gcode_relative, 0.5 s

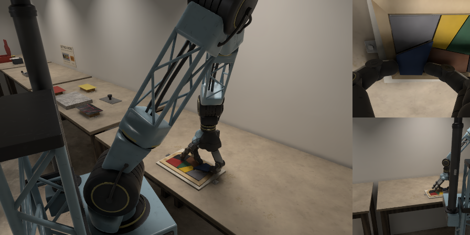R 465 177 27, -1 4 -100, -21 98 4, 43, tips 0 -34 158, 30 116 164, 0 32 160, -30 115 165. Base. Camera -39 -551 641, 42 82 -40, 88 -47 -3

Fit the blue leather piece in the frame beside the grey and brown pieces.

G91 G1 X0.3 Y-0.3 Z-7.1 A0.0 B0.0 C0.0 S41.6
M100 (thumb) 0.0 -2.0 0.3
M100 (middle) 0.0 2.7 1.0
